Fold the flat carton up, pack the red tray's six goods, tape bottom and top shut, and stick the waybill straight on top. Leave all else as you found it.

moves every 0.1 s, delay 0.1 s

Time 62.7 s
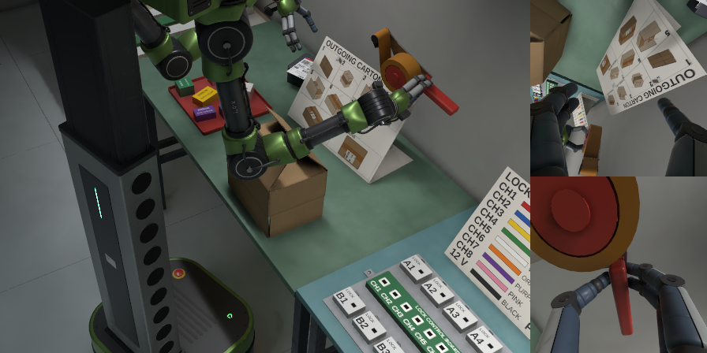C544 R607780637572494569502401490016t500484644i512516645m488517646e488797582 L531791711547583470547505588111t500565645i512436647m488436647e431788676

R497476500464493466500
R497478500466493470500
R497480499471495475500 L498498499
R497486499481497483500
hold
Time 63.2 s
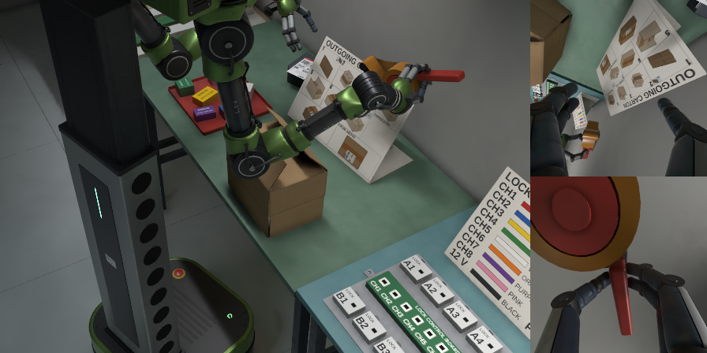C544 R607773637565500576467410529016t500484644i512516645m488517646e490797583 L531791711547583470547505588111t500565645i512436647m488436647e431788676

R498496500
hold
hold
hold
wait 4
B498502497
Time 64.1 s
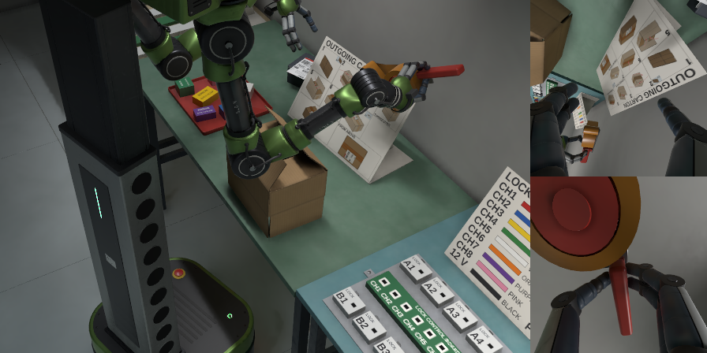C544 R607772637565500576464412531016t500484644i512516645m488517646e489797583 L531791711547583470547505588111t500565645i512436647m488436647e431788676

B491506489
R497498499 B481513478
B472520466
L493496498 B464527456
B457532447
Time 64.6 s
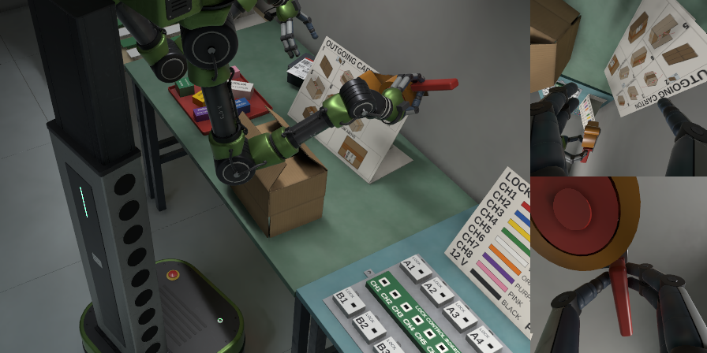C544 R596773616572500570467412534016t500484644i512516645m488517646e473797574 L528791698544583465555505583111t500565645i512436647m488436647e424789672

R496497501500500501500 B452536441
B449539436
R500499502 B448540435
B448540435
Rm500474487 L499500501 B451538438
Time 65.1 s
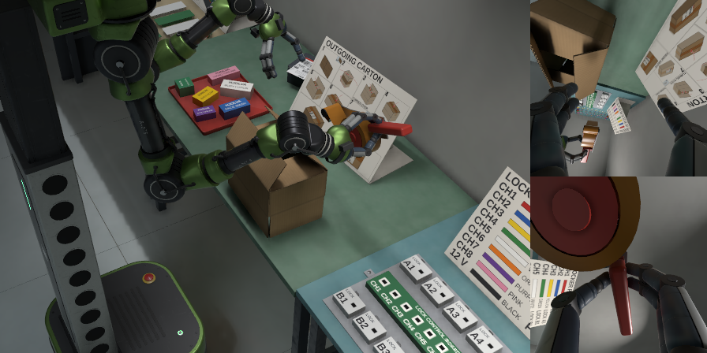C544 R560772572586501551477412541016t500484644i512516645m488517646e431797559 L512791667535583456573505568111t500565645i512436647m488436647e407788666

B455535443
B461530451
B467524460
B476517471
B486510482
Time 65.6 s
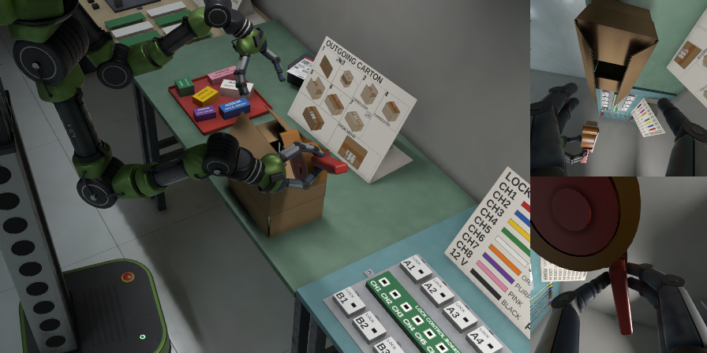C544 R527772547593501536484412545016t500484644i512516645m488517646e400797555 L497791648527583451584505555111t500565645i512436647m488436647e394788665

hold
hold
hold
hold
hold
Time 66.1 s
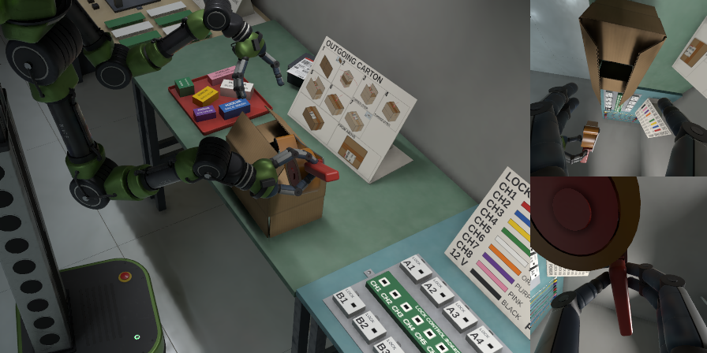C544 R527773545594501534485412545016t500484644i512516645m488516646e398797555 L498792647526583450584505554111t500565645i512436647m488436647e393788665

hold
hold
hold
hold
hold
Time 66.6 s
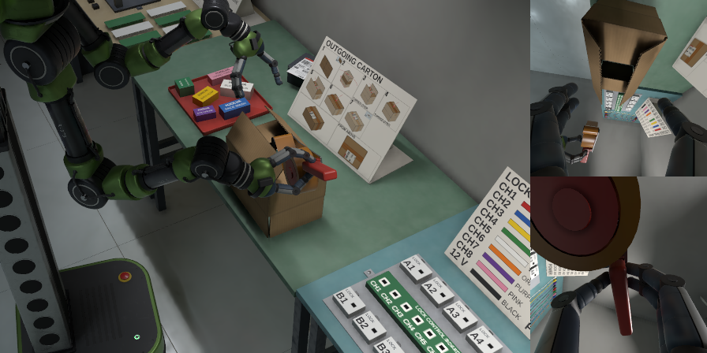C544 R526773545594501534485412545016t500484644i512516645m488516646e397797555 L497791647526583450584505554111t500565645i512436647m488436647e393788665

hold
hold
R507511500499497499500 L497503500500501500500
R519526500497495498500 L498508498
R532543499496492497500 L499515497500502500500
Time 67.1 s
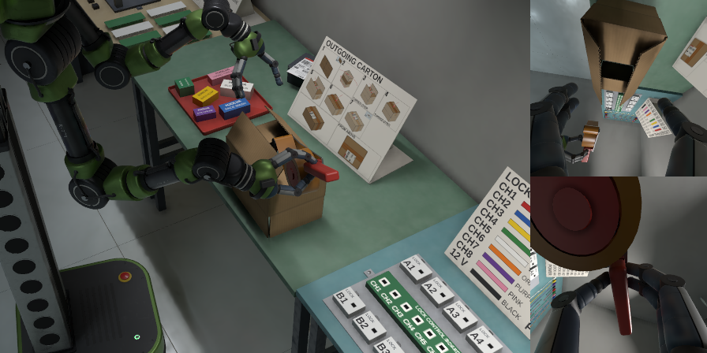C544 R528776545593501537483413546016t500484644i512516645m488516646e398797555 L497792647526583450585505553111t500565645i512436647m488436647e392789665

R538553499496492496500 L500518496500503500500
R539560500497492495500 L499520495500504500500
R536563501497493495500 L499519495500504499500
R530559501496494496500 L498518496499503499500
R524551501495496497500 L497515497
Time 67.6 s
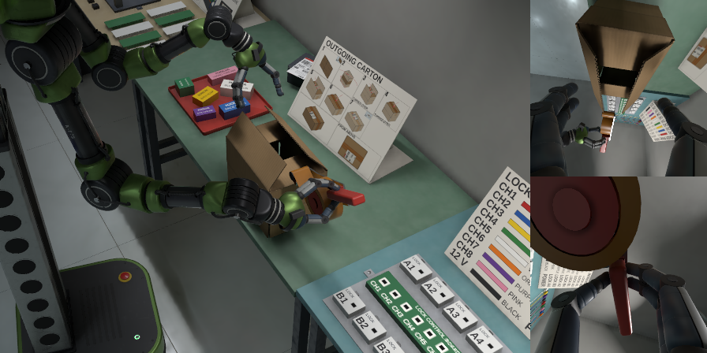C544 R544800544588497547472417548016t500484644i512516645m488516646e407795552 L497800644524583449587505549111t500565645i512436647m488436647e390790665

R515533501496497498500 L497510498500501500500
R507517502 L498504499500501500500
R501505501499500500500
L498499501
L498499501
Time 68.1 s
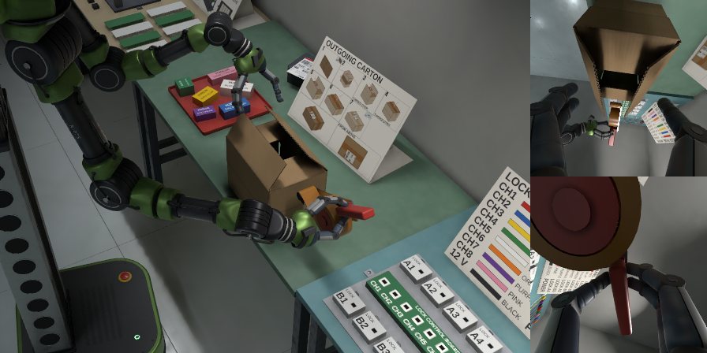C544 R548809545587498549469419551016t500484644i512516645m488516646e411793551 L497803644523583448588505548111t500565645i512436647m488436647e389790664

hold
L499506501t500491500i500507500m500507500
L499518501t500488500i500511500m500511500
L498527501t500488500i500511500m500511500
L498530501t500488500i500511500m500511500
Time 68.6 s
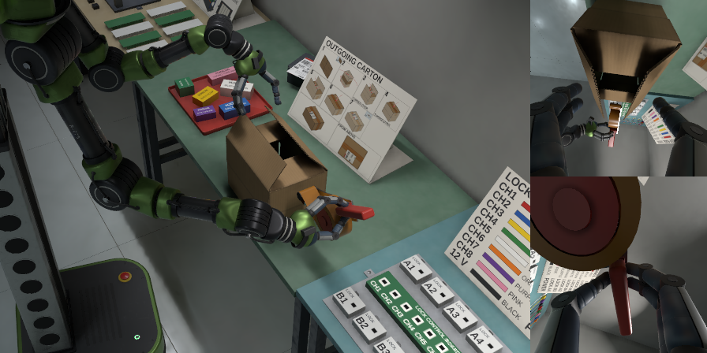C544 R548809545587498549469419551016t500484644i512516645m488516646e411793551 L497807644523583448588505548091t500554645i512446647m488446647e387791665

Rt500527487i500477490m500473486 L498527501t500488500i500511500m500511500
L498522501499500501500t500488500i500511500m500511500
L498516501t500501500i500497500m500511500
L498513500t500504500m500511500
R499498501 L499511500499500501500m500512500
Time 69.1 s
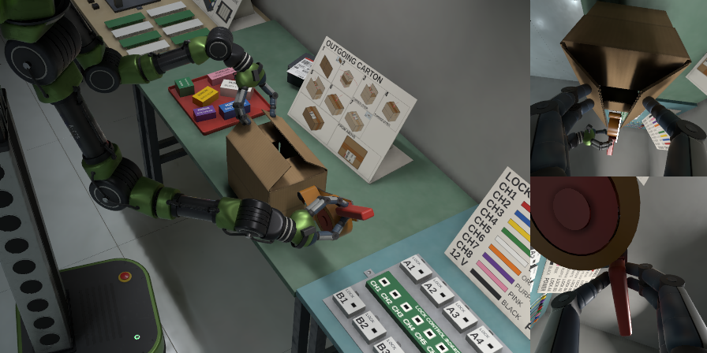C544 R548809545587498549469419551016t500483645i512516646m488516646e411793551 L497816644522582448588507548073t500546646i512451647m488461647e385792665

L498510500499500502500t500498500i500501500m500500499
R498499503 L498510501t500491500i500507500m500500499
R496501505 L498510501499500502500t500491500
R495504508 L498512501i500506500m500502500
R494505509 L498513501499500502500t500494500i500506500m500503500
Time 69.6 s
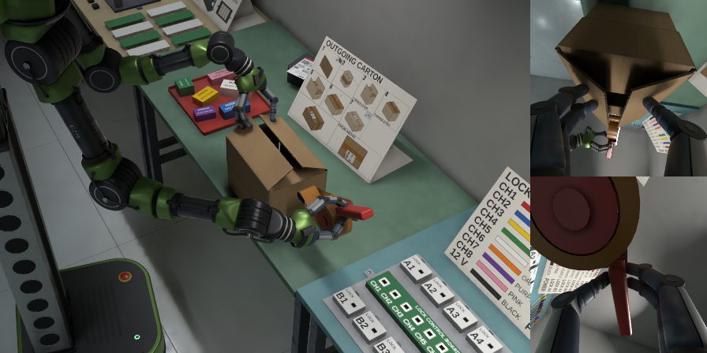C544 R548810546587498549469419551016t500483645i512516646m488516646e411794551 L497820644521582447587509548066t500541645i512453647m488464646e385792665

R493506510 L498515501i500506500m500503500
R493506510 L498516501499500502500
R493506511 L498517501t500494499i500507500m500505499
R494505510 L498516501500500502500t500493499i500507500m500506499
R495504509 L497513501t500492499i500508500m500507499
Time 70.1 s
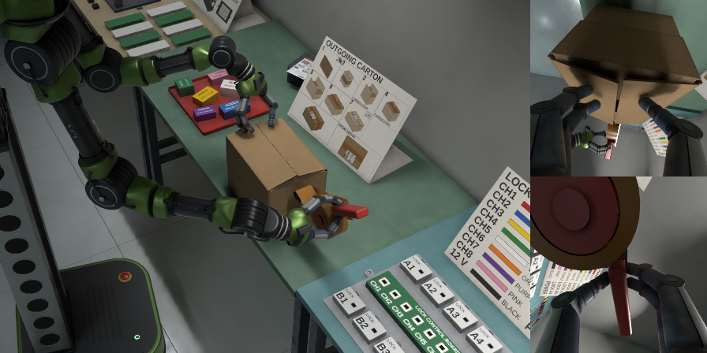C544 R546813550587498549469419551016t500483645i512516646m488516646e408794553 L497824644519582446587511548055t500536645i512458646m488470646e386791665

L497510500
L497507500t500492499i500511500m500506500
Lt500492499i500512499m500506499
R499499501 Lt500491499i500513499m500506499
Lt500491499i500514499m500505499
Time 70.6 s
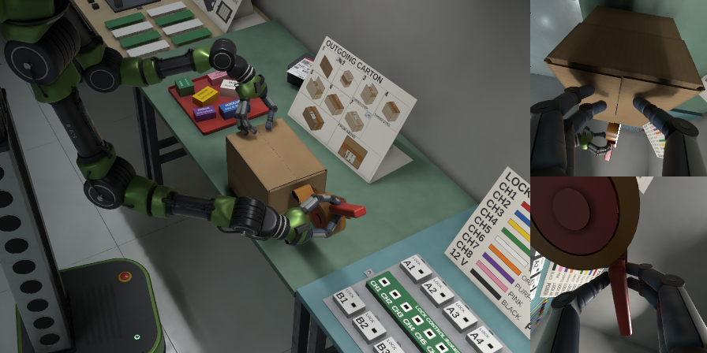C544 R545814551587498549469419551016t500483645i512516646m488516646e407795553 L497826644519582446587512548039t500526643i512462646m488478645e386791665

Lt500492499i500514499m500504500
R498498501 Lt500492499i500514499m500503500
R494499505501500500500 Lt500493498i500514498m500503499
R490501508503500501500 Lt500496499m500501500
R490501510507500503500 Lt500501501i500509500m500498501
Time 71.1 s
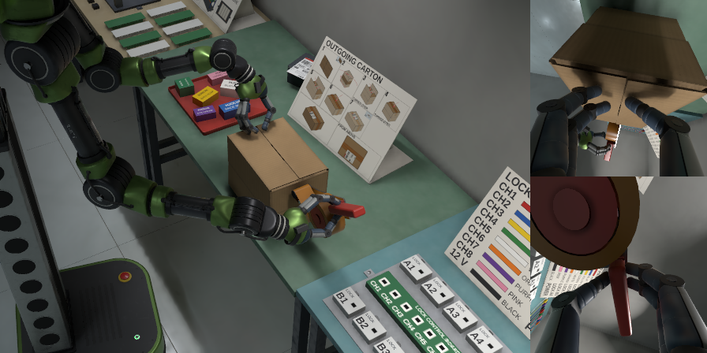C544 R544814552587498549470419550016t500483645i512516646m488516646e406795554 L497826644518582446587512548022t500516641i512471645m488483644e386791665

R493499508511500506500 Lt500506502i500506500m500495501
R496498506510500506500 Lt500507503i500504501m500494502
R497499505508500505500t500529486i500480491m500474487 Lt500508502i500502500m500495501
R497504505 Lt500508502i500501501m500496501
R496509506502499501500 Lt500507502i500500501m500497500
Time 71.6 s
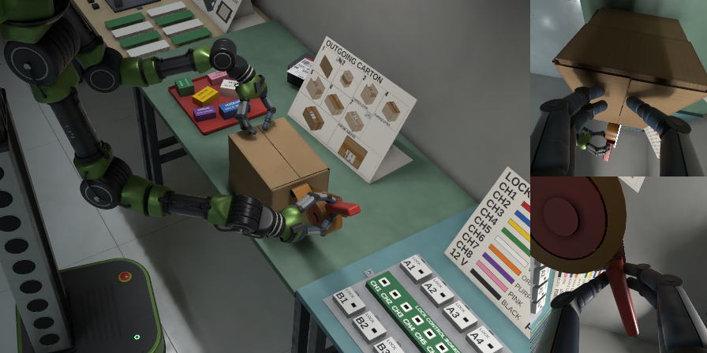C544 R542814553588497548474413542016t500482645i512513645m488516646e405795554 L497826644518582446587512548029t500521643i512473645m488476646e386791665

R496513507500499500500 Lt500506502i500499501
R496514507498499499500t500530485i500483492 Lm500498500
R496510507 Lt500505501
R496504507499500499500
R495492507498500499500 Li500499501
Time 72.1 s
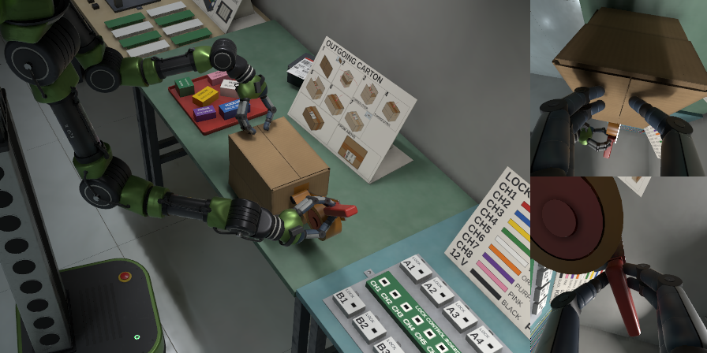C544 R542819555587497549472415545016t500482645i512513645m488517646e404795555 L497826644518582446587512548032t500523644i512473645m488474646e386791665

R495479509496500498500 Lt500505501m500499500
R493462513492499496500
R490447519487499492500
R484437528481499489500
R480433537476500486500
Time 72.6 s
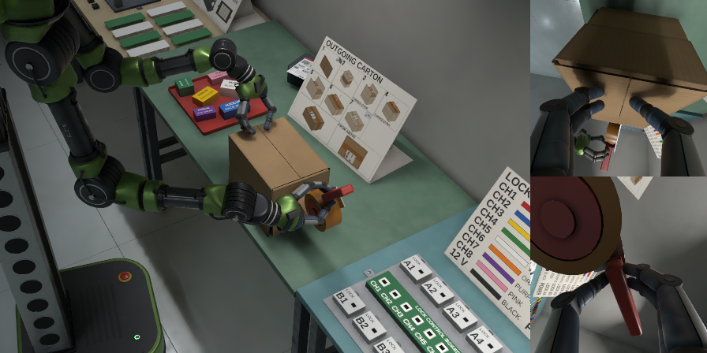C544 R539804560587498549465427558016t500482645i512513645m488517646e399797557 L497826644518582446587512548033t500524644i512473645m488473646e386791665

R476440543473500484500
R475451546473500484500
R474464547473499484500
R473472548473499484500
R473479548473499484500
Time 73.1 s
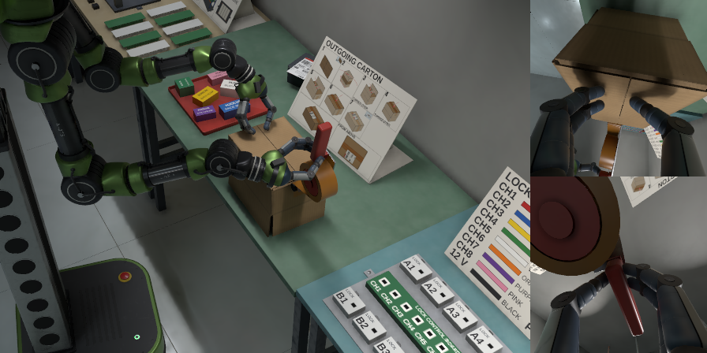C544 R530786577587500549454465582016t500482645i512513645m488517646e389798559 L497826644519582446587512548033t500524644i512473645m488473646e386791665

R473484548474499484500
R474490546475499485500
R476495542477499486500
R478498539479499487500
R480499536482499489500
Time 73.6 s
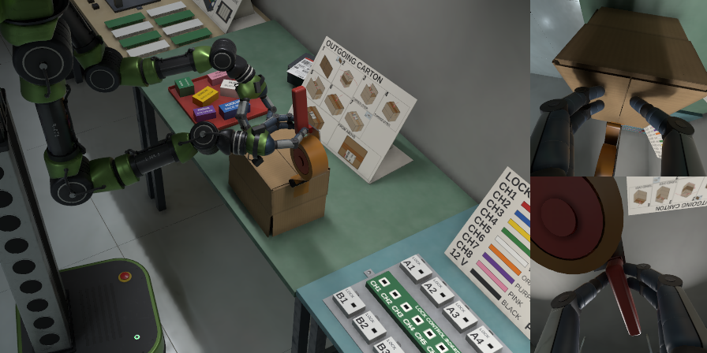C544 R520782594587501549451507587016t500482645i512513645m488517646e381798558 L497826644519582446587512548034t500524644i512473645m488473646e386791665

R481499534486499491500
R481499532490499494500
R482500532494499496500
R482501530t500531484i500483493
R483501529
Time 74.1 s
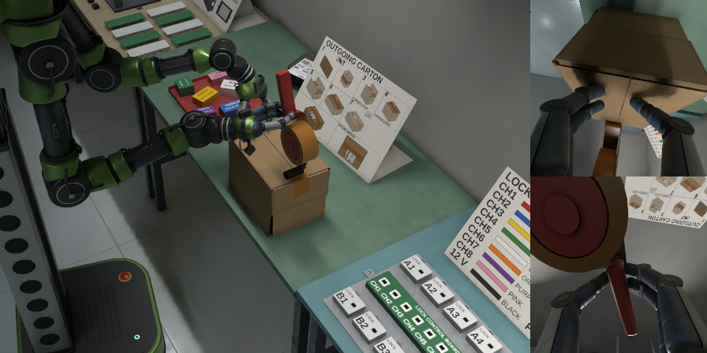C544 R513781608587500550452525584016t500482645i512514645m488517646e380798557 L497826644519582446587512548034t500524644i512473645m488473646e386791665

R483501529 L498503501
R484501529 L497497506
R484501529 L496489513
R483500529 L498477524
R483500529 L501464532t500502501i500500501m500499501
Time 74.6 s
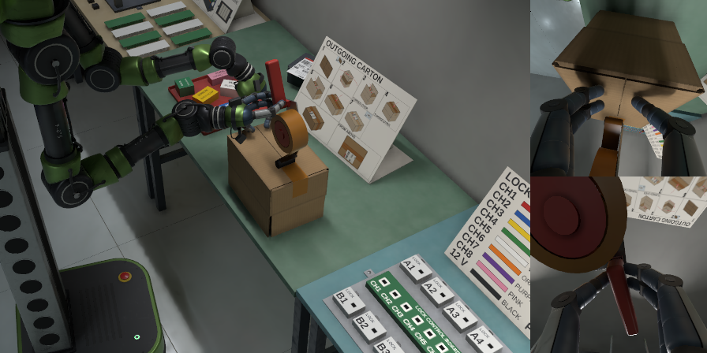C544 R507782620587500550452525584016t500482645i512514645m488517646e381798556 L496823647518582446587512548038t500527645i512472646m488473646e386791666

R484500527 L507455536500501501500t500502501
R486500524 L515450535501502503500
R487501521 L526446531502503506500
R488501520 L535443527503504509500
R486501522 L541441524503505511500
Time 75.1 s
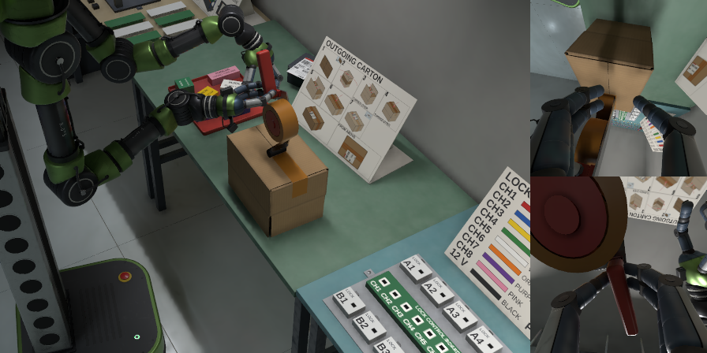C544 R501782630587500550452525584016t500482645i512514645m488517646e383798558 L504803661513584447588516546040t500529646i512472647m488472647e401784671

R484501526500500500500 L543440523503505512500
R483501529499500500500 L544440523503505512500
R482501531498500499500 L543441522504505511500
R481501531 L537448519505504510500
R481501531498499499500 L529458514506503509500
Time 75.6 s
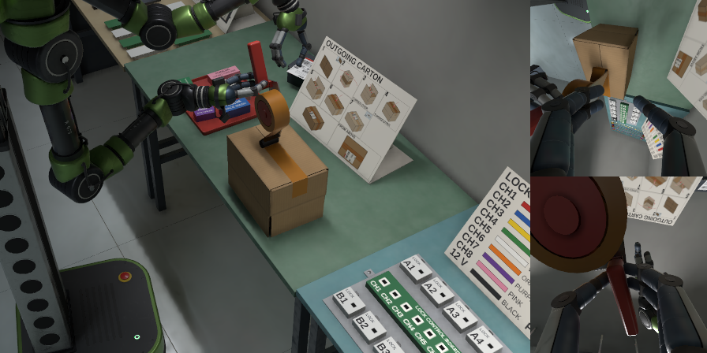C544 R495782642587501549452528583016t500482645i512514645m488517646e385798561 L522780670495587450587528540040t500529646i512472647m488472647e429756677

R481501531 L518473506508502507500
R481501531499499499500 L509485499509501505500
R482501530499500499500 L503494495510501504500
R482501529499500499500 L501497493510501504500
R487501522499500500500 L500498495508501503500
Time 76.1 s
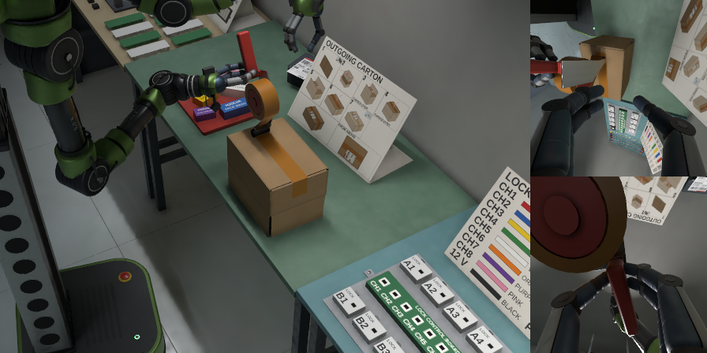C544 R488782654587500550453531582016t500482645i512514645m488517646e388797566 L527774671486591461585531542040t500529646i512472647m488472647e437742675

hold
hold
R498500501
hold
hold
hold
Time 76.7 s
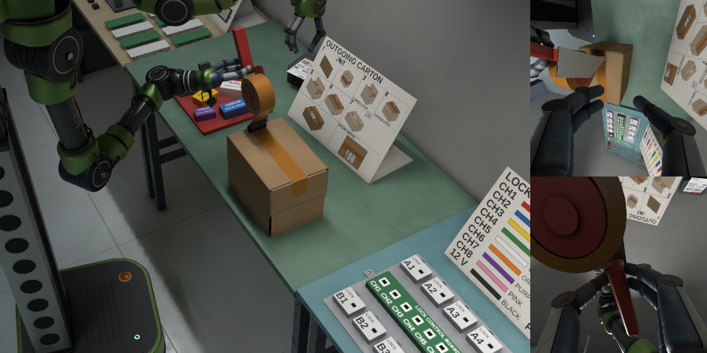C544 R486782658587501550452532582016t500482645i512514645m488517646e389797568 L527774670484592465585530543040t500529646i512472647m488472647e438741673

hold
L499500499
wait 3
R494502515494500496500 L503499499503500501500
R489505530487501493500t500531483i500484494 L506499498506501502500
R483508541482501490500 L507499496509501504500
R479510542480500489500 L502503492511501504500
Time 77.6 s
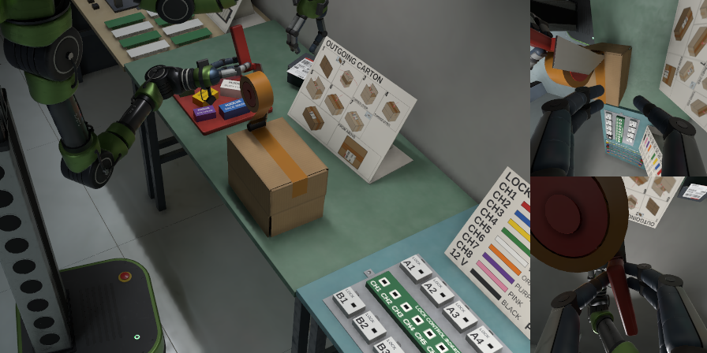C544 R484784665587501549455544578016t500483645i512514646m488517646e391796573 L529774670482594470585530544040t500529646i512472647m488472647e440737672

R477513538479499488500i500482493 L489519475511499501500
R477517533479499488500 L474539455512498498500
R478520531478500487500t500528485i500477490 L461557436512496496500
R478523530476500486500 L454567426513495495500
R480527528476500486500 L451573421514495494500
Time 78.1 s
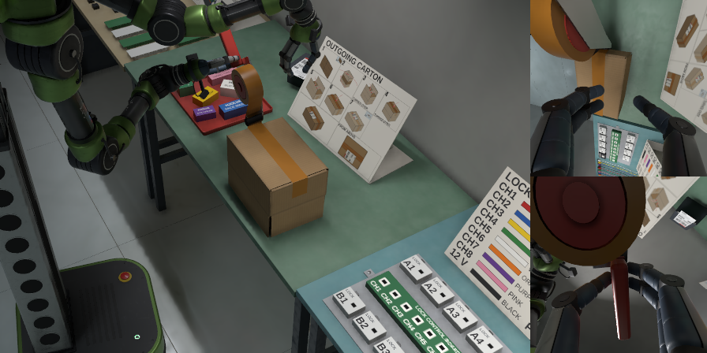C544 R475792680588502548465572560016t500485644i512517647m488517646e392795582 L519790652485598485584521551040t500529646i512472647m488472647e430756658

R482530526477499487500 L451576420514495494500
R485532522479499488500 L461570434511496496500
R486534519480499489500 L477560457
R489533516481499490500 L492551478503499499500
R491533512483500491500 L499547490
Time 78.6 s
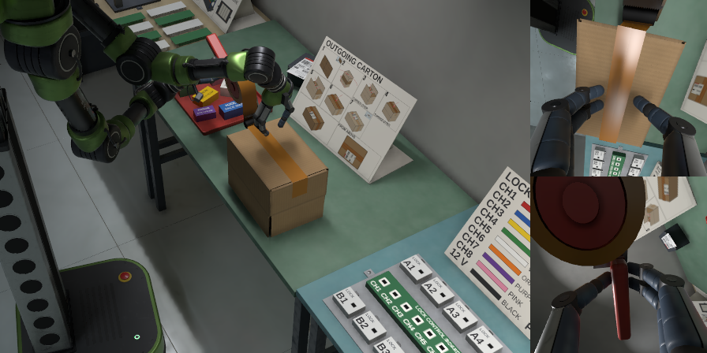C544 R469806689588502548478591535016t500485644i512517647m488517646e393792590 L506817629491600499582508557040t500529646i512472647m488472647e415771645

R495524507485500491500 L501537494
R498514501485500492500
R500505496485500492500t500527486i500476489 L499508498
R502501493485500492500
R503503492489500494500
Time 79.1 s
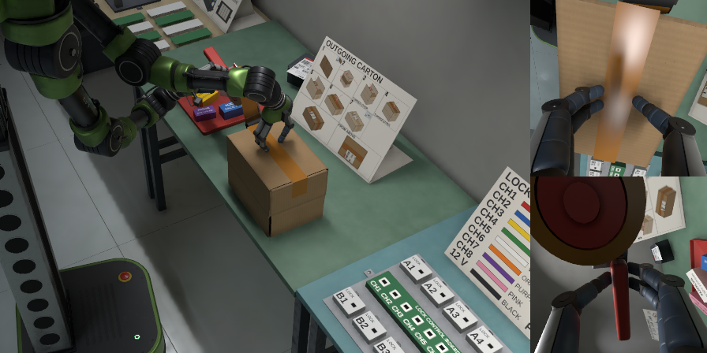C544 R468812690588503548489598515016t500485644i512518647m488516646e394791591 L507826628492600499582507557039t500528645i512472647m488472647e414771644

R504508493494500497500
R504512493500500500500t500526486i500473488 Lt500502501
R505513493503500502500 Lt500503501
R504510494505500502500
R502506497
